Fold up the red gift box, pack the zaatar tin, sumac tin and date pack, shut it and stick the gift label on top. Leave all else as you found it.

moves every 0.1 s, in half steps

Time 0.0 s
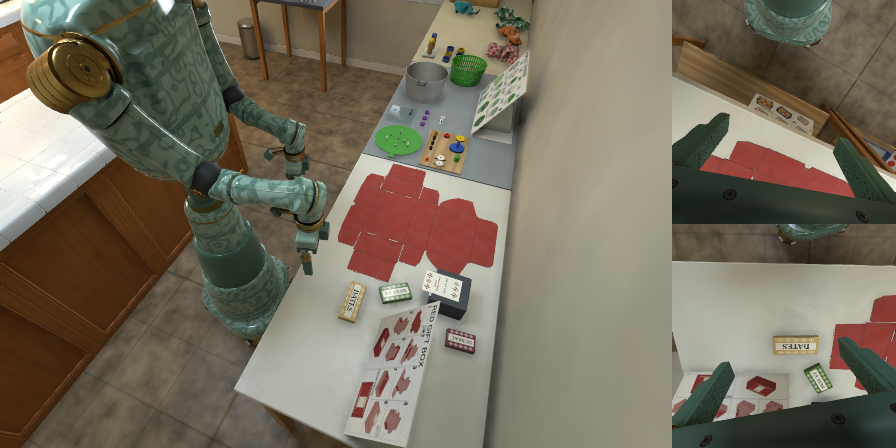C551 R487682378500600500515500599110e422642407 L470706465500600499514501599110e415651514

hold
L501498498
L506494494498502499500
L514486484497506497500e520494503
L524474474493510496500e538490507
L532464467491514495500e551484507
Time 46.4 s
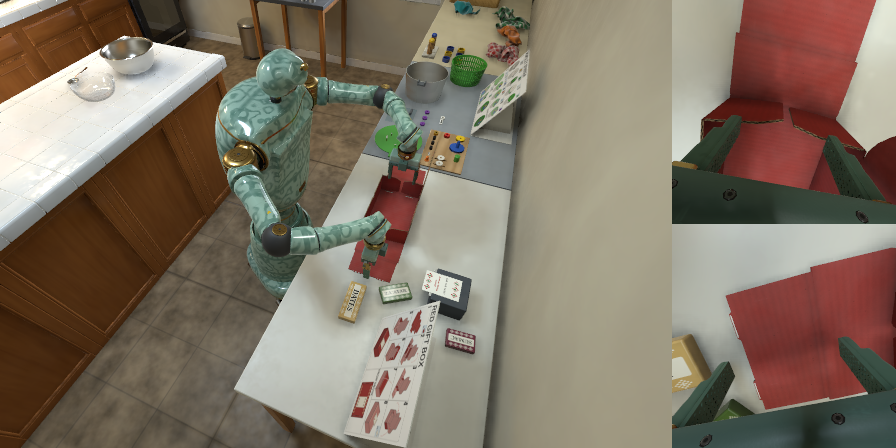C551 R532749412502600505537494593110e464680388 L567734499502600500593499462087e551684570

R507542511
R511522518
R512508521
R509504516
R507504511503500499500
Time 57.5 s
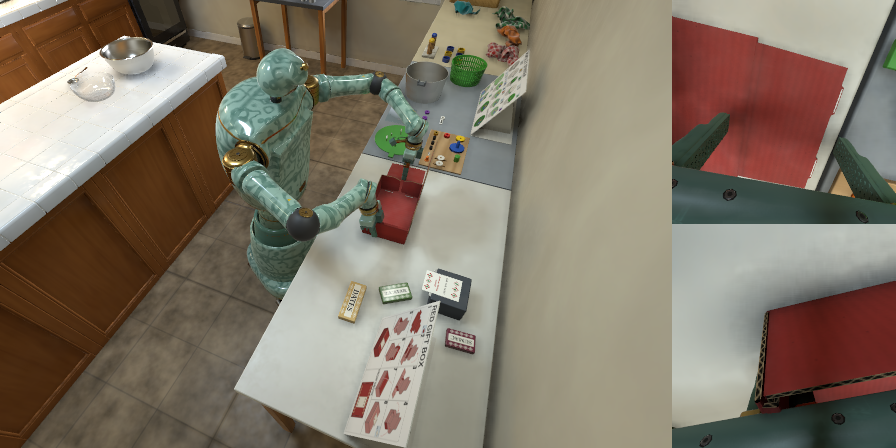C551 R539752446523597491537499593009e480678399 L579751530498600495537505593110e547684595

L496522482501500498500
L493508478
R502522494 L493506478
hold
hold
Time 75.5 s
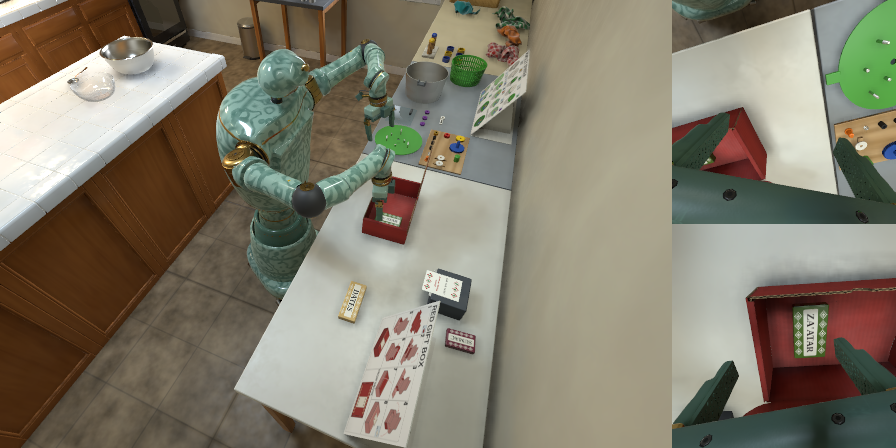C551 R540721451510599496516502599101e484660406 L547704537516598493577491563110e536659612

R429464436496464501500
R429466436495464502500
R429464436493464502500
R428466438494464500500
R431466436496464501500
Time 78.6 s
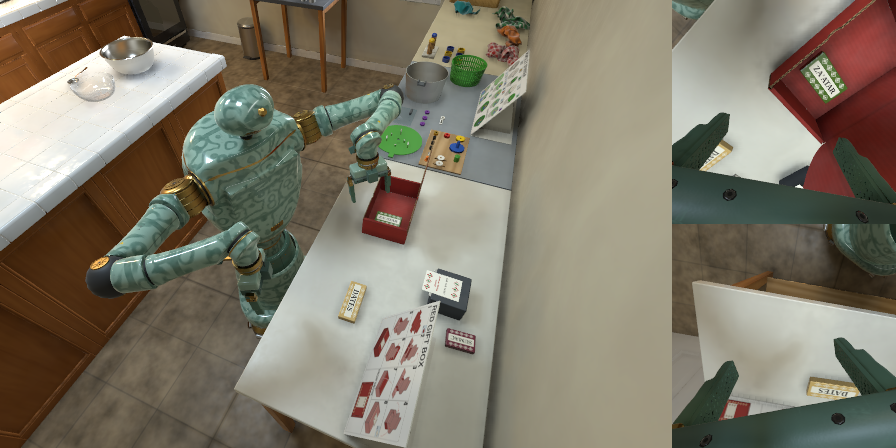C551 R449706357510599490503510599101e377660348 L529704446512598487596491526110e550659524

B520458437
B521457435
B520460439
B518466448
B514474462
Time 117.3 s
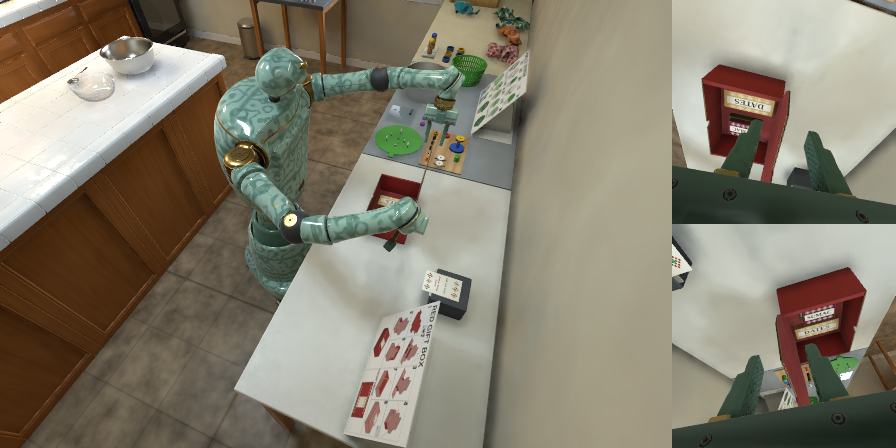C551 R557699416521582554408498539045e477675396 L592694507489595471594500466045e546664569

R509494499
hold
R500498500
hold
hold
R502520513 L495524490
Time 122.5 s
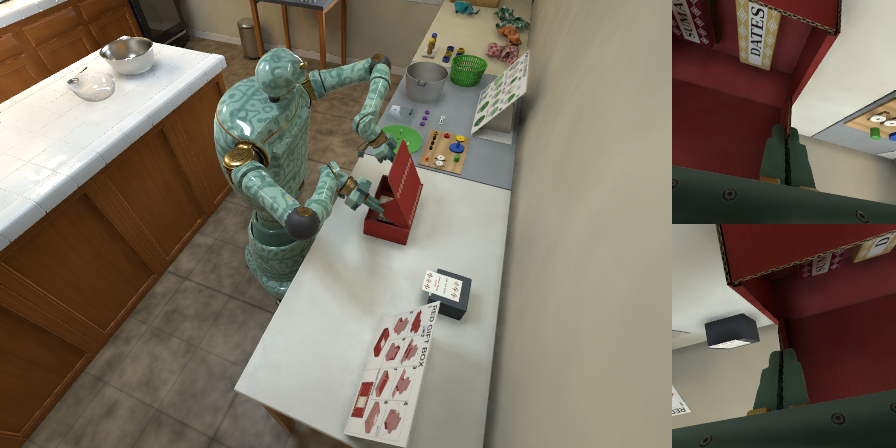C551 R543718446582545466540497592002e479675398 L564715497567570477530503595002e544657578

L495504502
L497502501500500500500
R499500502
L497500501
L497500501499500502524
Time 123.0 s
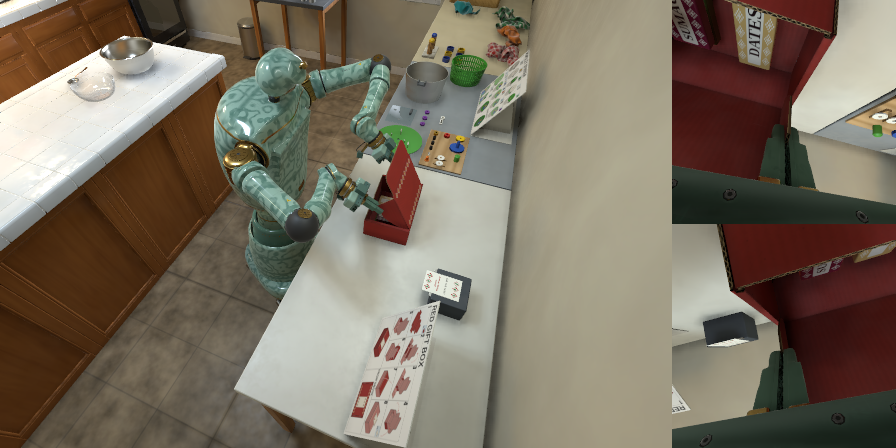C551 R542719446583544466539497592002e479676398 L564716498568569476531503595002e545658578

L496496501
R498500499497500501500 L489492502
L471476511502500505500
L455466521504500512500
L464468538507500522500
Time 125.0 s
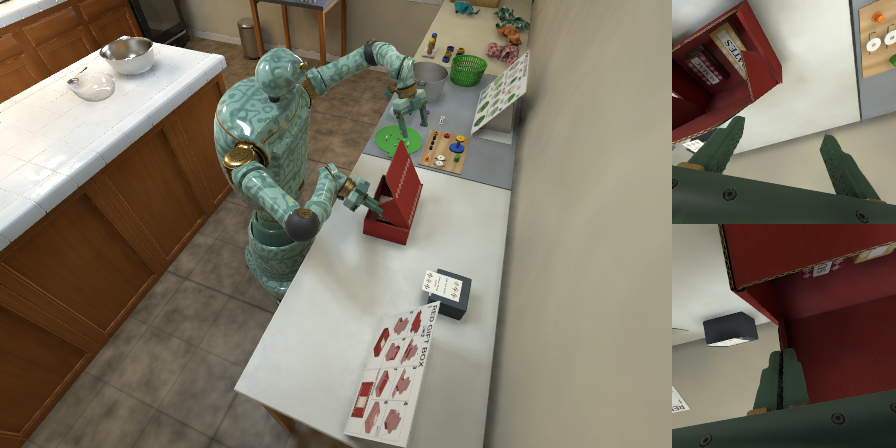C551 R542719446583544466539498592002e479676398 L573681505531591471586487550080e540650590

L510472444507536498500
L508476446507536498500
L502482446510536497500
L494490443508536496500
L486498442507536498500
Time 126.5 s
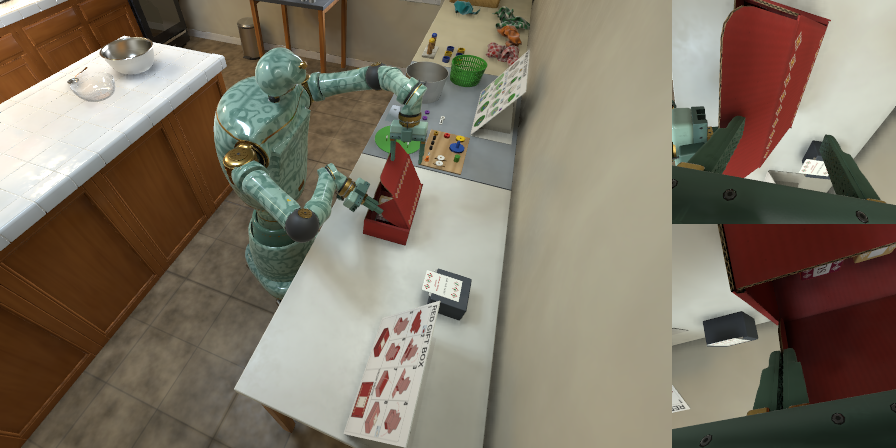C551 R542719446583543466539498592002e479677398 L559686472504598479594489467080e541653552

L471566509517502512500
L478570507514502509500
L486568504511502506500
L497562501507500504500
L510554497
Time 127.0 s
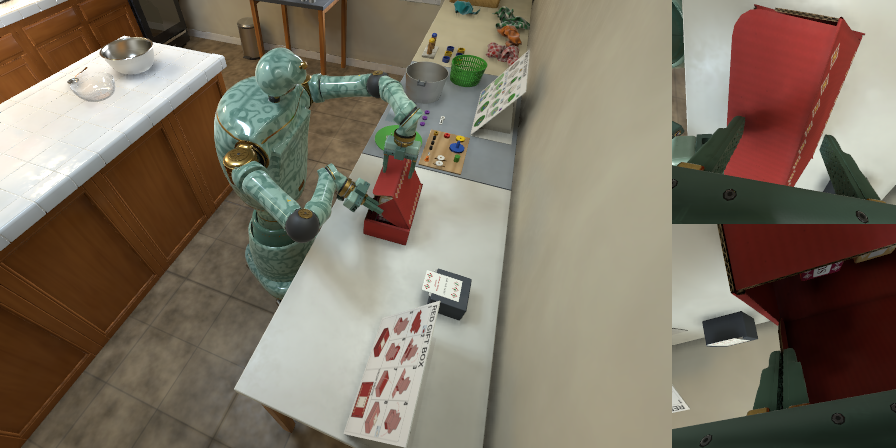C551 R542719446584543466539498592002e479677398 L555702473496599490594500465080e542660549

L511536498
hold
hold
hold
R500496494499500502524
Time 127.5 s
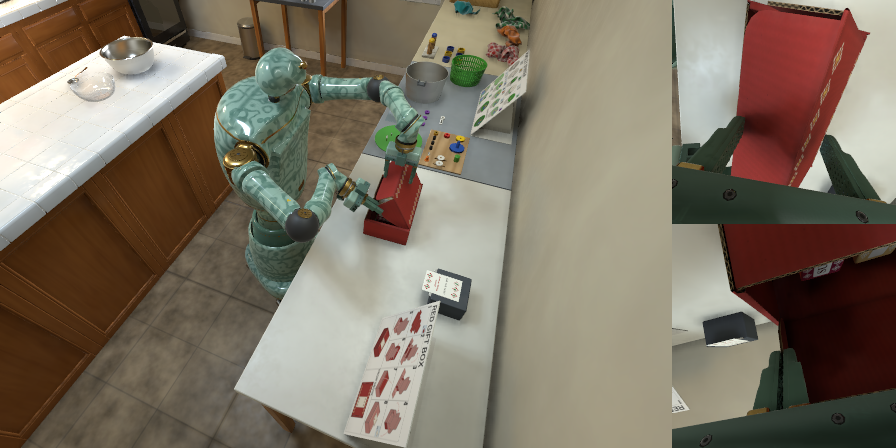C551 R542719446583544466539498592002e479676398 L556707473495599490594501465080e542663548

R500492487
R492496493503500510500
R484504505508498520500e493478496
R475508511512498527500e491470495
R469510511514500532500
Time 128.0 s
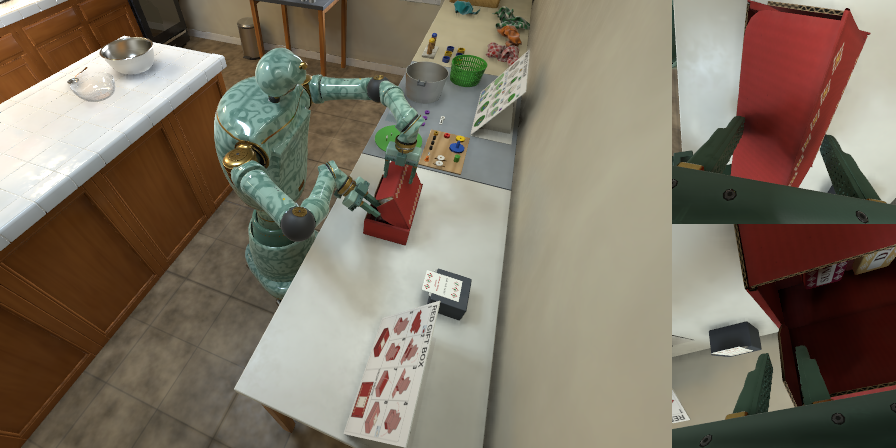C551 R539719446578555469538498592026e476672396 L556707473495599490594501465080e543663548

R466508507513500536500
R466508499513500536500 L502504501
R472504471513500536500 L501510498504500501500
R474498447513500536500 L501520496508500503500
R477496444511500529500 L498526493510498501500
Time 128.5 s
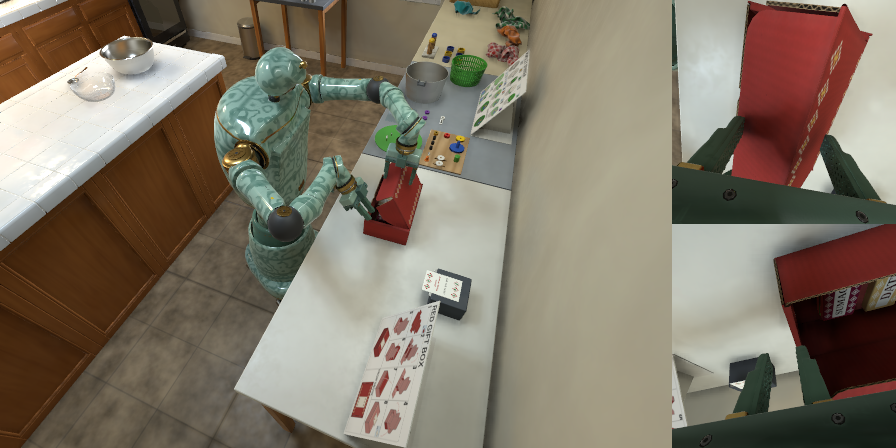C551 R532721443558578477539499592026e467667390 L557708473494600492594502465080e542664546

R484494452507500522510 L496528494507498498500
R498492451496494511500 L492532499501498492500
R510488444484488503500 L490538505496498486500
R523492438475482500500 L487544506494498481500
R531500439470478500500 L487546506492500480500
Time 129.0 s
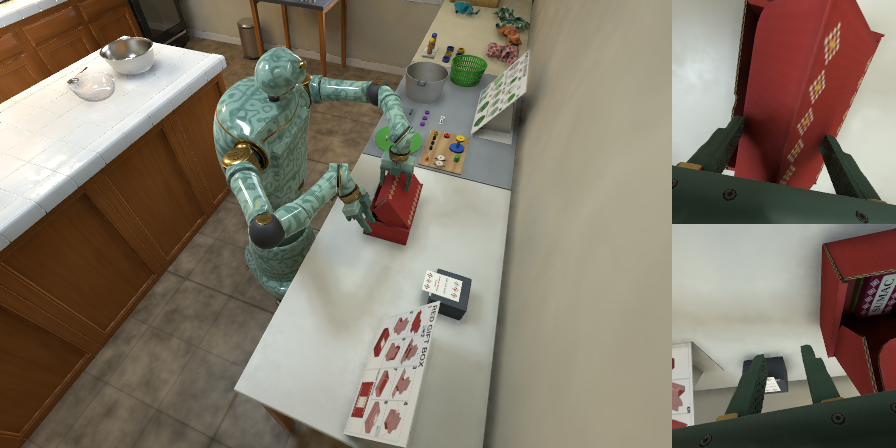C551 R532718427550583476531509595036e458667386 L554717473503600494594495466080e543667548

R534508444468478500500 L487548506493500483500
R536512449469478498500 L485544506496498488500
R536514455469478498500 L485540506
R535514459469478498500 L485534506501500504529
R535516465469476498500 L483526507503500510500
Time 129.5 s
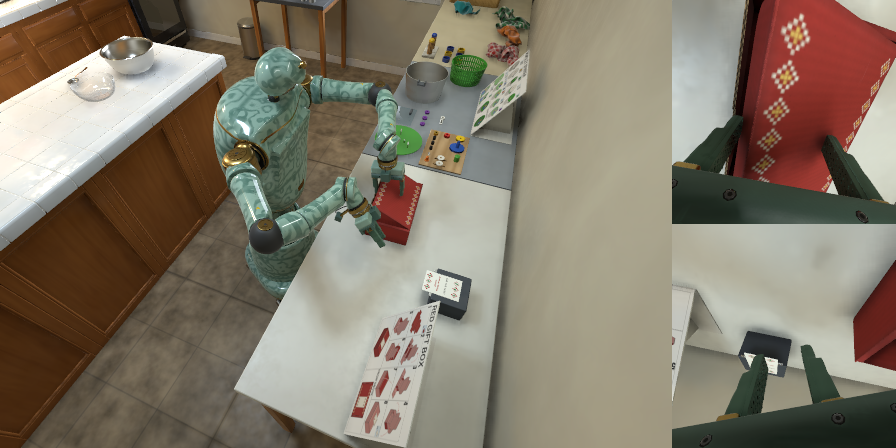C551 R541722414556575465511535593036e457672385 L550726474513599490593484467099e545672552

R534516467469476498500 L478516507505500510500
R531514470469476498500 L473514510508500509500
R529512472469478498500 L476518509509500510500
R528510474469478498500 L483524507508500507500
R527510476469476498500 L490528503507500504500
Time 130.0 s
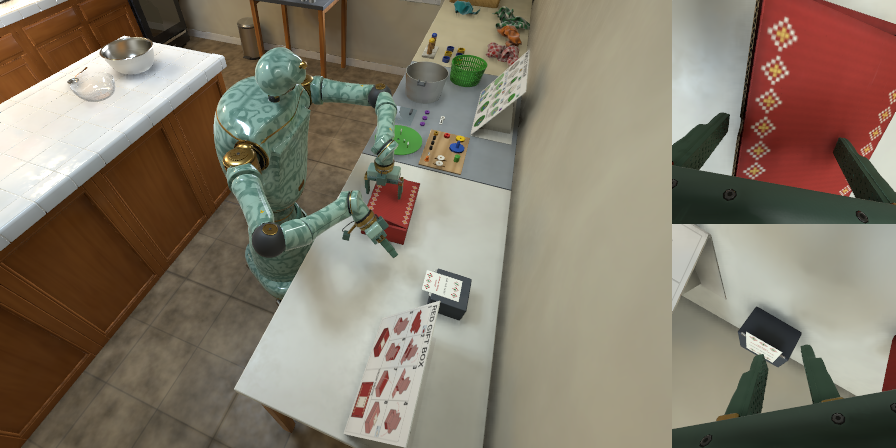C551 R549725406564564458493560580036e458676385 L546730476508600496594491466110e544673551

R525510477469476498500 L495528502
R523508476469476498500 L496524501
R521508475469476498500e498502499 L497514501
R521508475471478499500 L497510501
R521508475470478500500
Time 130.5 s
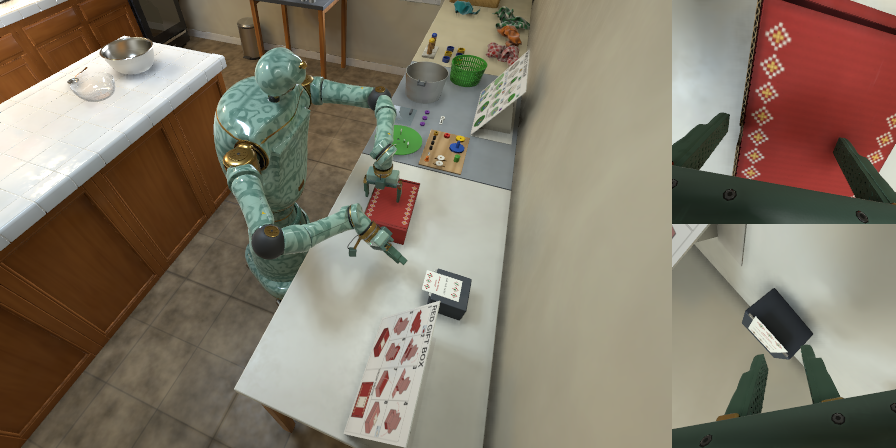C551 R556728399574551457479579557036e458678385 L546734476508600497594491466110e544675550

R520510477470476500500
R518510479469476498500
R516510478469476498500
R514512477471478499500
R514512477473478499500
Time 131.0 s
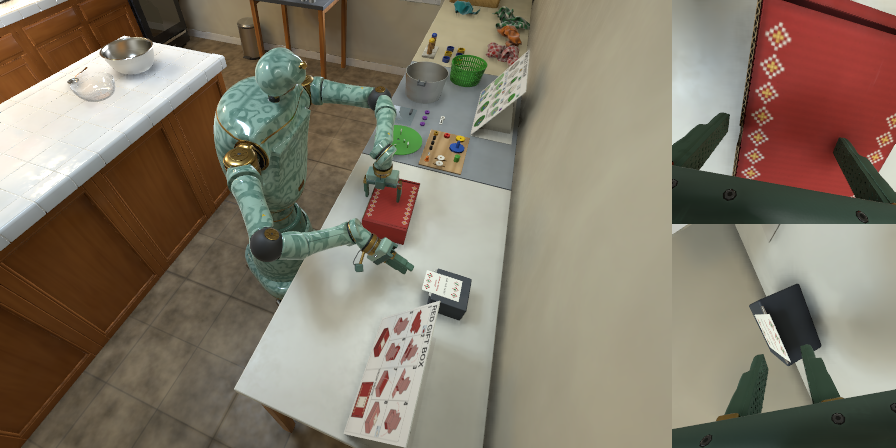C551 R560731393583539460470591528036e456680384 L546734476509600497594491466110e544675550

R512512483477482499500
R509508486484486499500
R504504493492492499500
R501500498496498501500
hold
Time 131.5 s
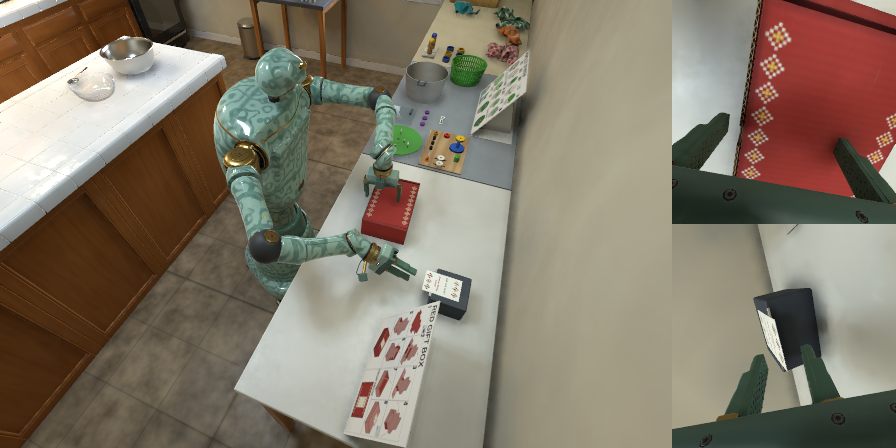C551 R562733390587534465468594512036e455681384 L546734476509600497594491466110e544675550

hold
R518502496 L499478502
R537504491 L504450508502500505460
R541502491e535498514 L531442527502500505460
R533500490e530496512 L556454553502500507460
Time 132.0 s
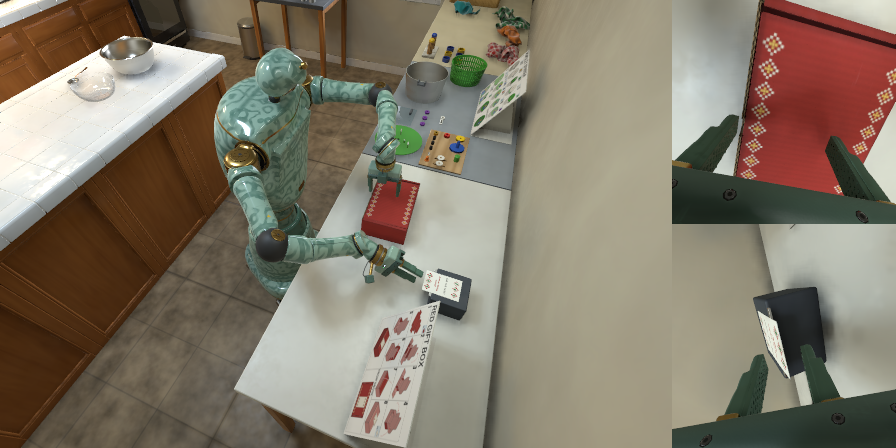C551 R568734388587534464468594512036e460682386 L548727478507600498594493466077e545670552

R529500491e523498512 L572468567502500507460
R523502493500500500464 L578476569502500505460
R512500496 L576482568502500505462
L570484566502500505500
L558486553502500505500
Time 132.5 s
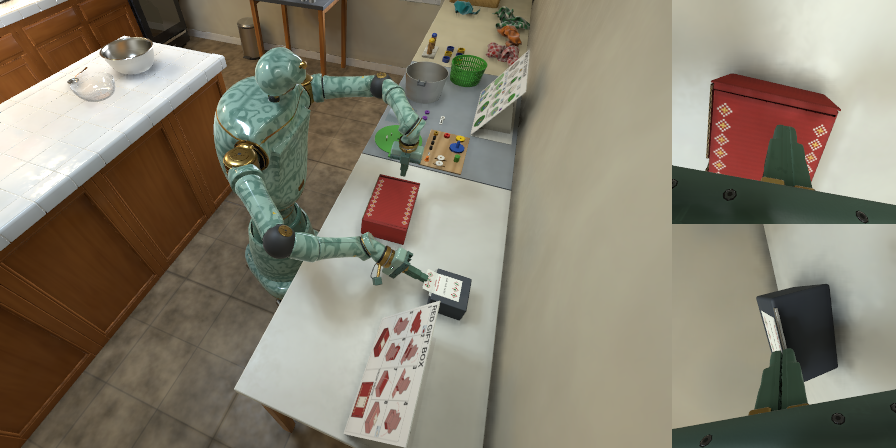C551 R573733387587533464469594512000e464681388 L568720495501600499594499466000e547669565

L542492538
L521496518
L506498506
hold
hold
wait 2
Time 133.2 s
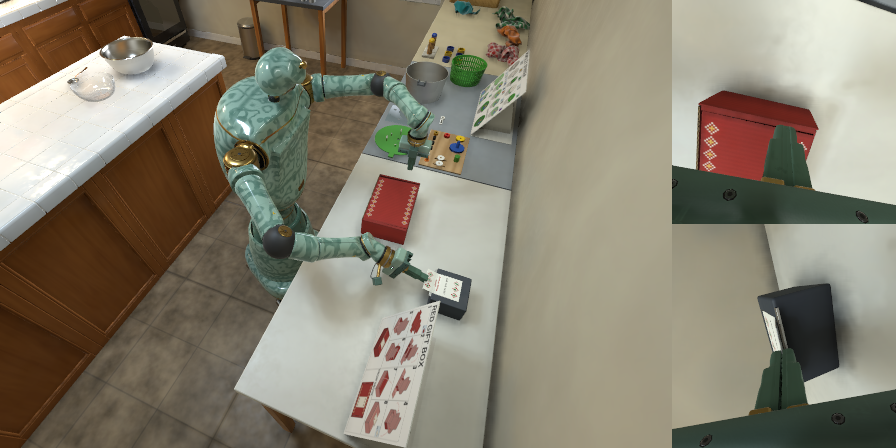C551 R573733387587533464470595512000e464682388 L573719500500600500594500466000e547669568

hold
L501500498
hold
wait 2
R500496500
R503482499
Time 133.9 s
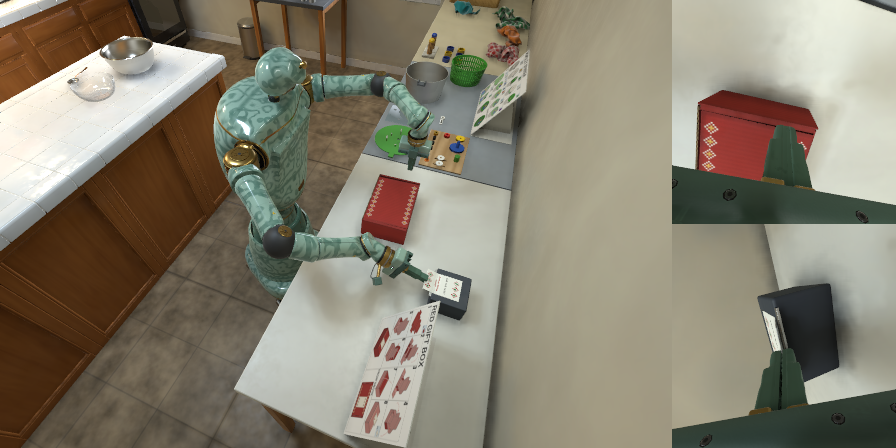C551 R573733387587533464470594512000e464682388 L573719500500600500594500466000e547669567

R508468496
R513458494
R523440495
R525426502e513454506
R507438536e507460504
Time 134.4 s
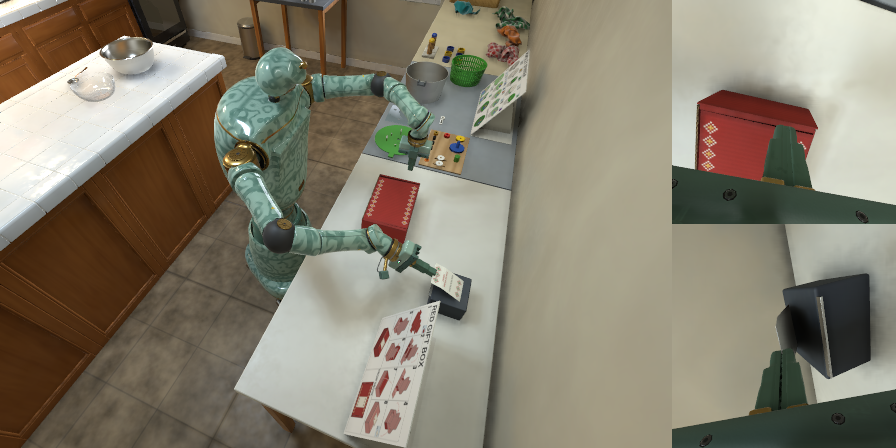C551 R578720386587534464469594512000e465674388 L574719500500600500594500466000e547669567

R481464574e501476503
R468480595500498500500e503488503
R464486600
R464494600500498500500
R464494600
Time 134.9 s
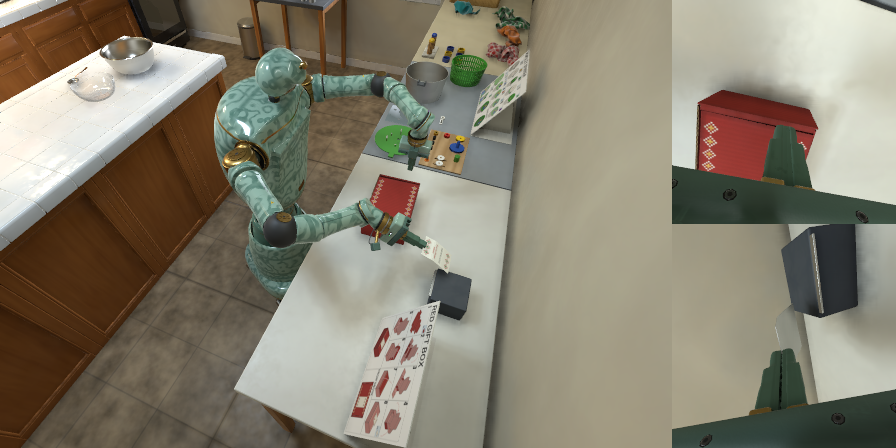C551 R571714408587534466468594512000e467670389 L573719500500600500594500466000e547669567

R464492600
R463492602501498498500e535500522
R464492600
R464492600500498500500
R461492601
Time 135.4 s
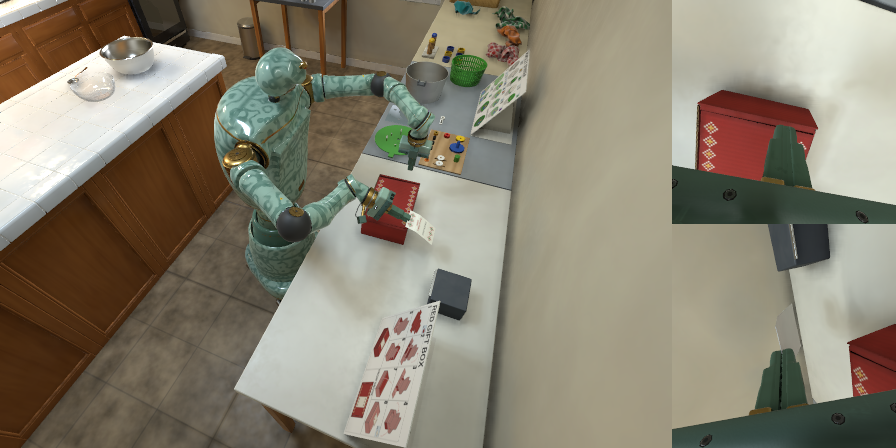C551 R562712432588534467468594512000e475671395 L573719500500600500594500466000e547669567

R462492599e553508543
R461494601500498500500e557510551
R461496601e558518558
R462502599e558528566
R463508595501500498500e555534569
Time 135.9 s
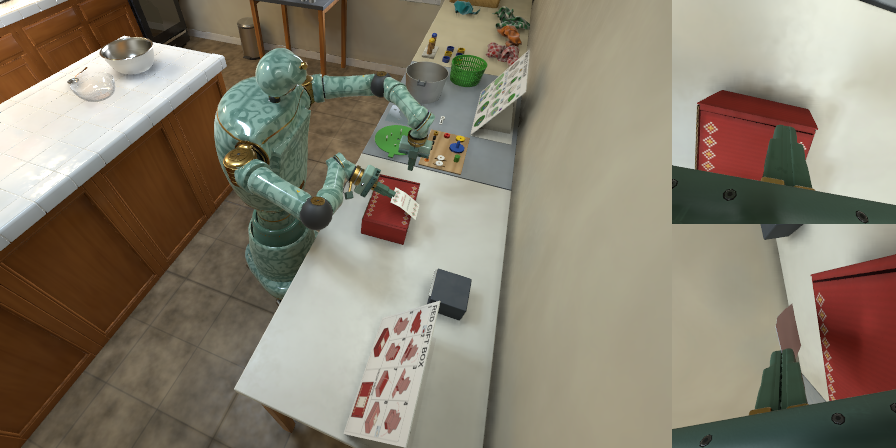C551 R552711460588534468467594511000e489675409 L574719500500600500594500466000e547669567

R469512580 L497500501
R477512560
R489506532500498500500
hold
R497500501
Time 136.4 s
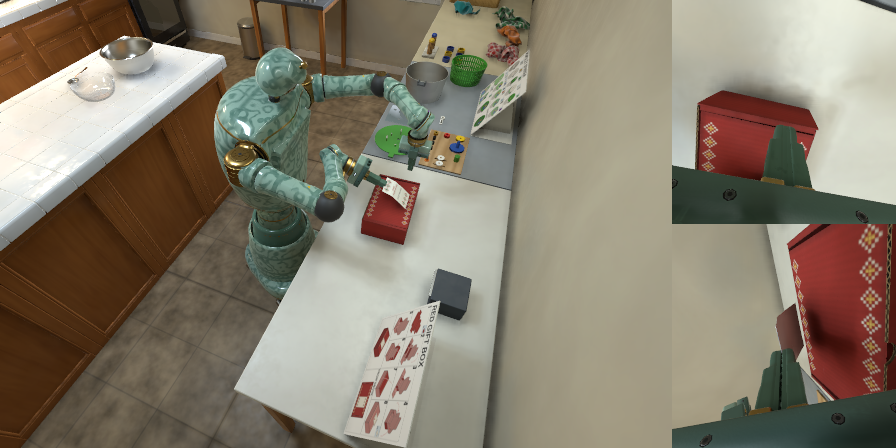C551 R547714473589534469468594511000e496681419 L573719500500600500594500466000e547669567

hold
R498504499 L497500497
R498524499500502500500 L485502476
R497546501502504501500 L470506452
R492554504 L458510431
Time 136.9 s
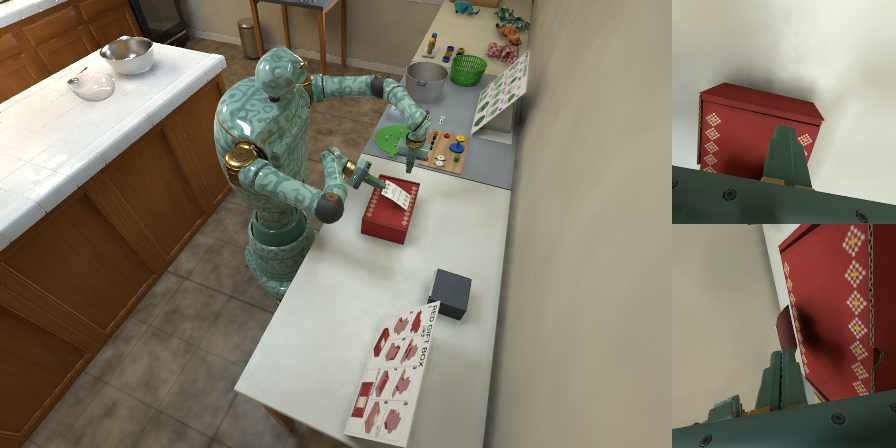C551 R547719473588534468468594512000e496685420 L570720495500600500594500466000e546669563

R485548506e501530509 L452512418
R486542504e501520509 L449514415
R491536501 L451518422
R497520501 L462526437499500497500
R497508501 L472534450498500495500
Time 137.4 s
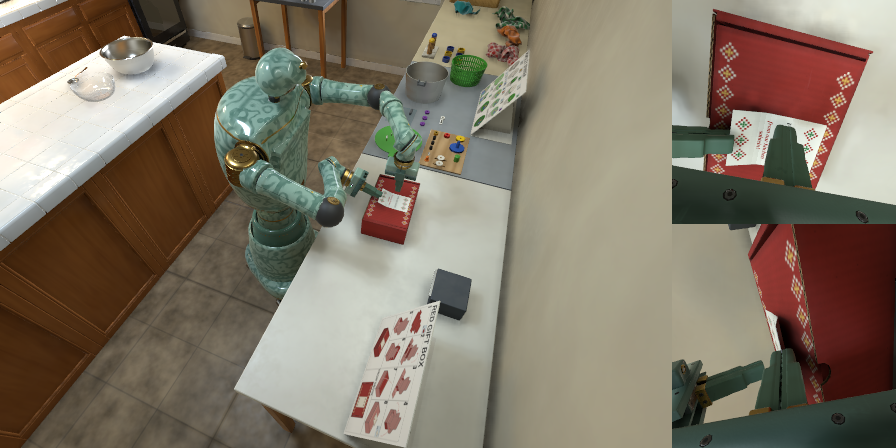C551 R545729473588534468468594512000e497691422 L559725475500600501594500466000e543671546

L480536466498500495500
L486532478497500497500
L493528489
L497524497
L499516502
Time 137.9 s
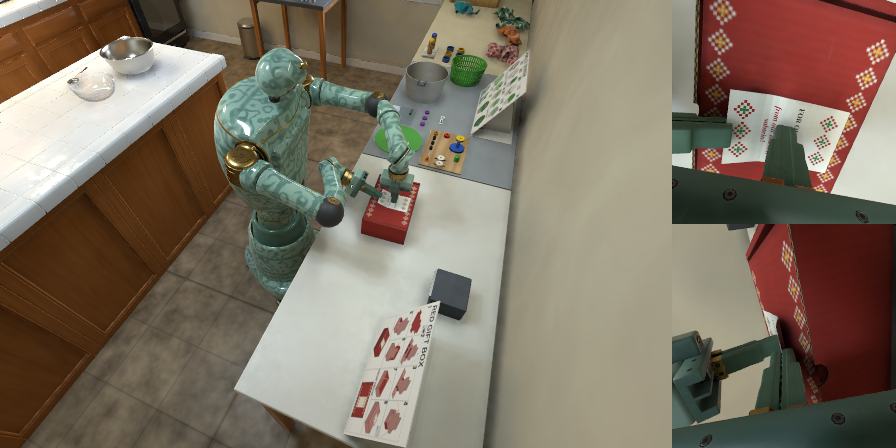C551 R545730473588535468467594512000e496691422 L556732470503600499594497466000e541676542

L499512502
hold
hold
R499492502499500497514
R497490501500500500500
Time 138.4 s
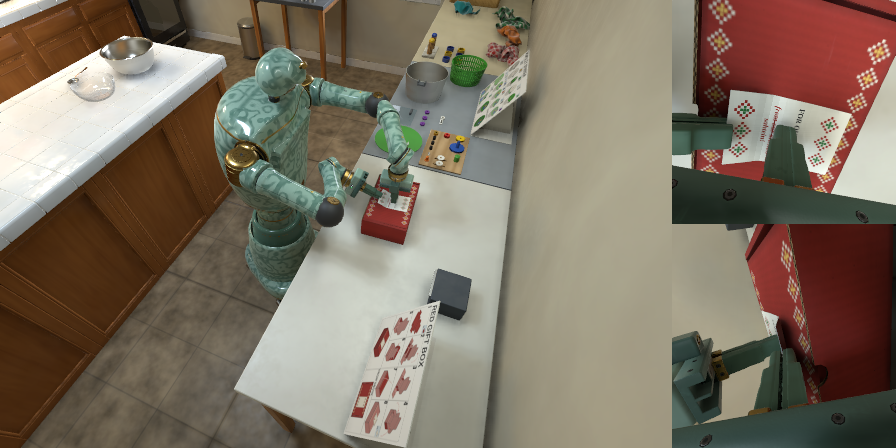C551 R545729473588534468468594512014e496691422 L556733470503600499594497466000e542676542

R487492506503500510500
R475490511506500519500
R468488508509500529500
R466484501512500534500
R460468482513500536500e487450464 L500504500
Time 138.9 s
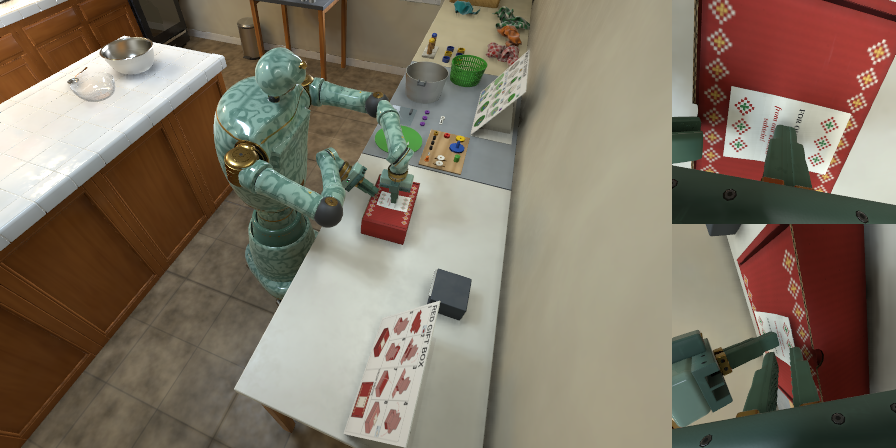C551 R539726475580552471451585518014e496688419 L556733470503600499594497466000e541676542

R454452461516502535516e473436444 L500496500
R454454431519510525500e449450421 L500490500
R459466410523518514500e427478412 L499484502500500500540
R478476397523522508500e411500408 L497488501
R497478391520522505500e402510414
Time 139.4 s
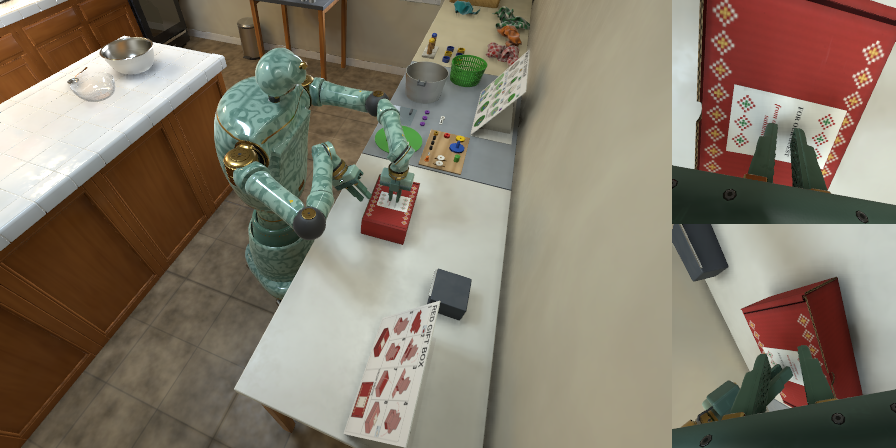C551 R528717457566571476438569537030e481680399 L556731470503600499594497466031e542675542

R511478387518520504500 L500508500
R516478389518518504500 L500516500
R518476390518518504500 L499520502
R516476391518518504500 L499518502
R514478391518518504500 L499518502
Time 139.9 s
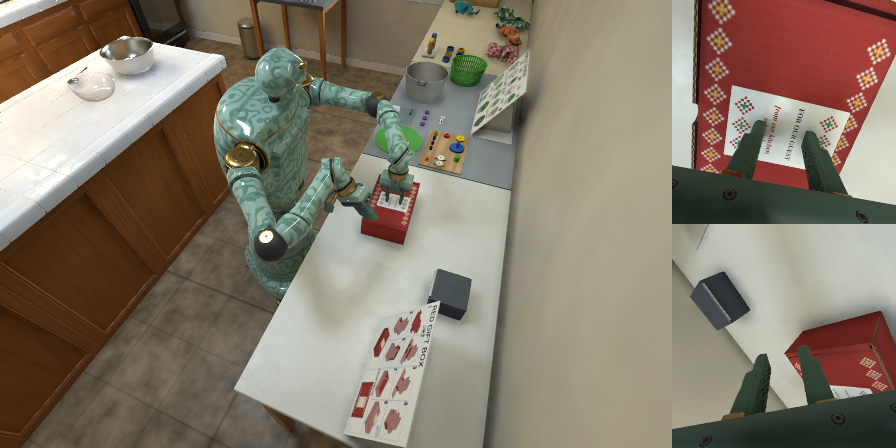C551 R532711428559578478444559558030e457681384 L556733470502600499594497466039e541676542

R513478394518518504500 L499516502
R513480412516516503500 L499508502
R510484434512514502540 L499500502
R506490464506508500540 L499492502
R502494488500502500540 L499484502501500498540
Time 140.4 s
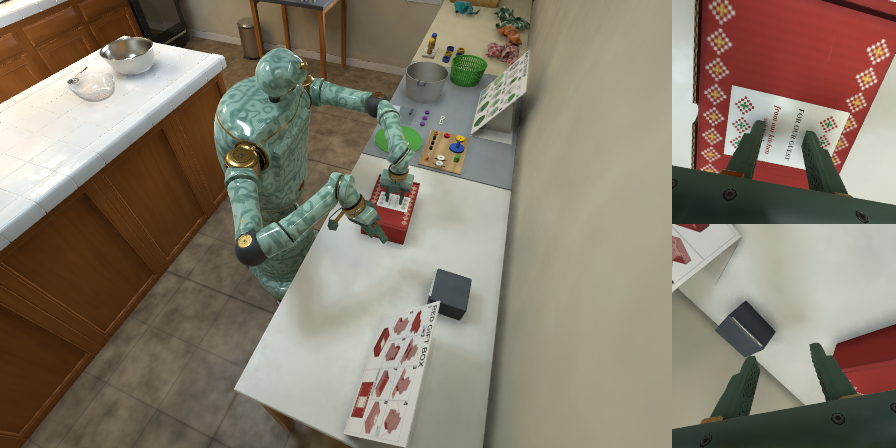C551 R535707408554582481450549572069e446680381 L556732470502600499594497466040e542676542

R498498499498500499540
R497500501500500500535
R499500502 L500498500
L500500500
L500506500
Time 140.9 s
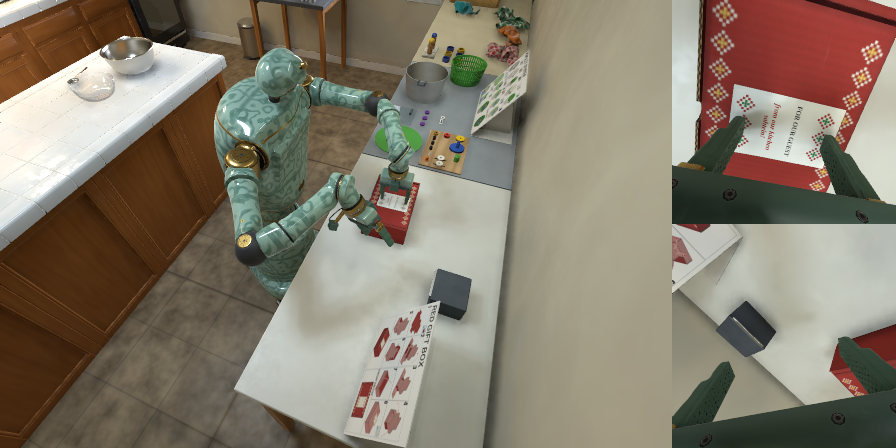C551 R535706408554582481450549571110e446680381 L556731470503600499594497466079e541675542

L497516501
L497520501
L499518502
L500518500
L500514500
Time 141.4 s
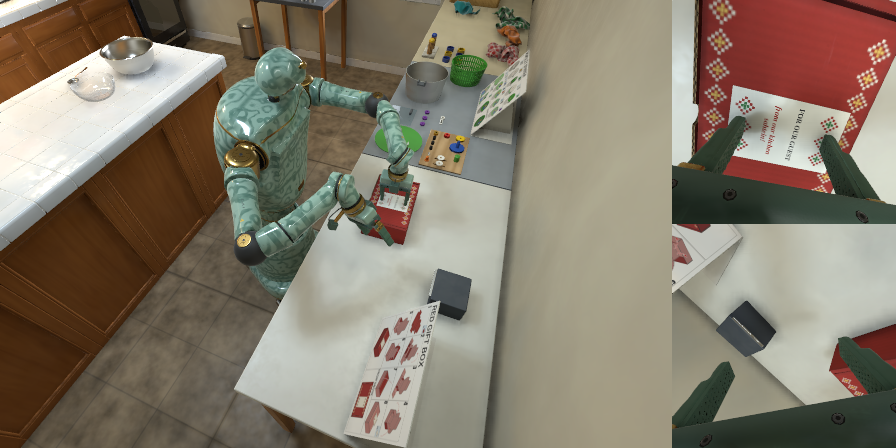C551 R535706408554582481450550571110e446680381 L556733470503600499594497466079e541676542

L500496500
L500474500
L500456500
L498452506498500499530
L500460523498496499500
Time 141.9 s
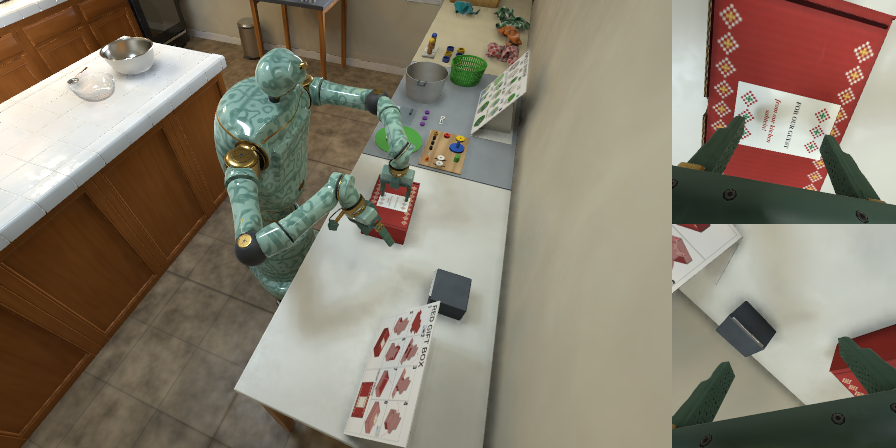C551 R535706408554582481450549571110e446680381 L556726470503600499594497466088e542672542

L506466544497492497500
L509462566496486492500
L508454581496484492500
L508450589496482492500
L509450592496482492500
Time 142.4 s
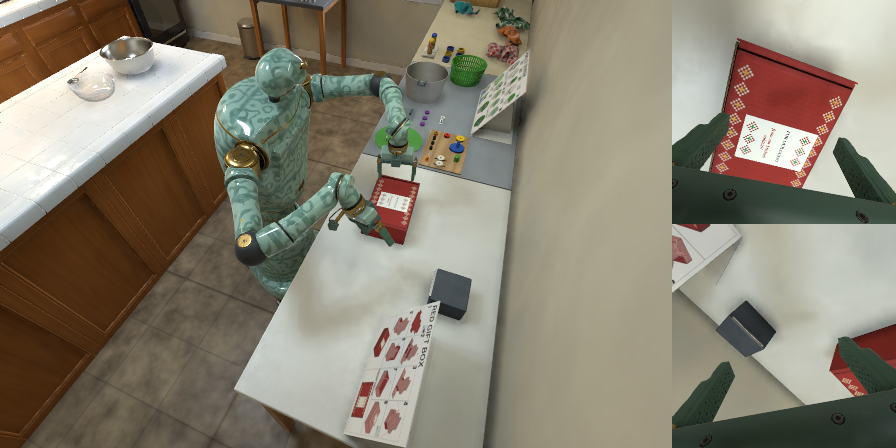C551 R535706408554582481450549571110e446680381 L558715487509599496597490478109e546664562

L510450590496482492500
L508454583496484494500
L507462566498486495500
L505474546499490496500
L502486524
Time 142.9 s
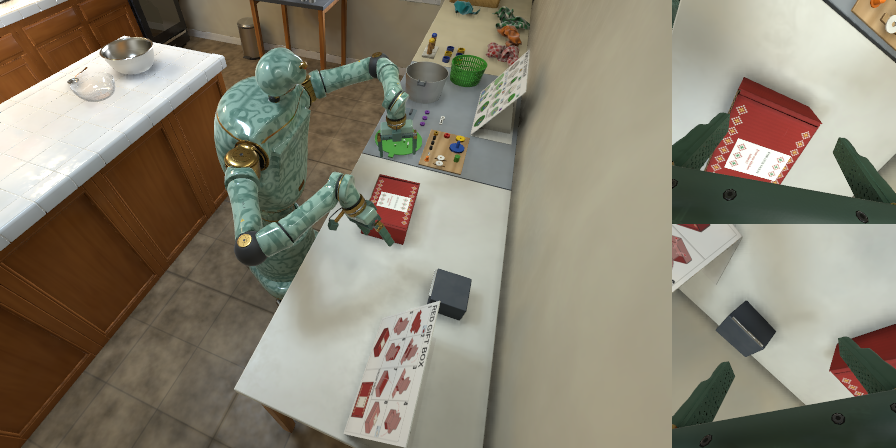C551 R535706408554582481450549571110e446680381 L560705506516598494598483491109e544657581

hold
hold
hold
hold
hold
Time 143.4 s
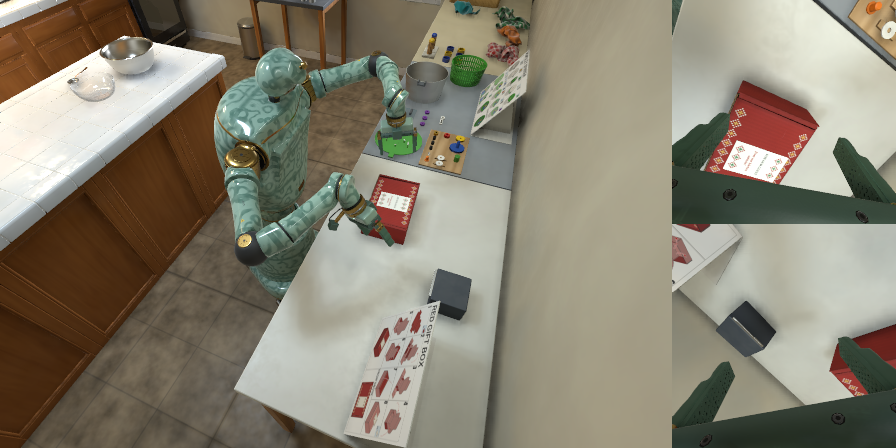C551 R535706408554582481450549571110e446680381 L560704507516598494598483492109e544657582

hold
hold
hold
hold
hold
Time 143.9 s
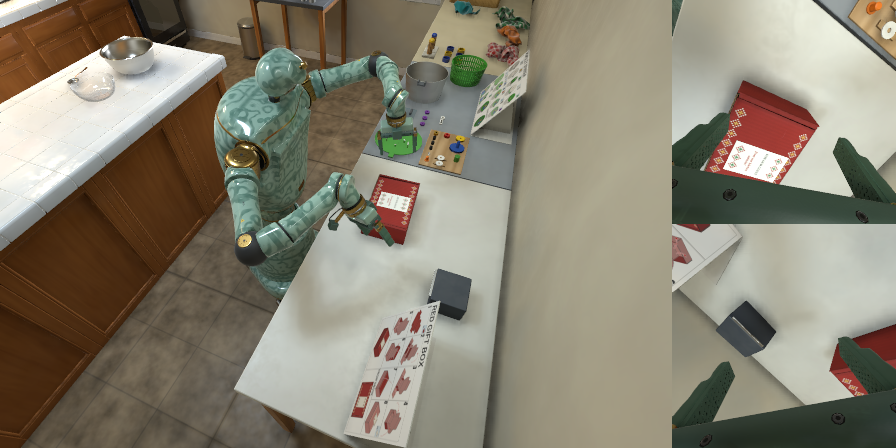C551 R535706408554582481450549571110e446680381 L560704507516598494598483492109e544657582

done
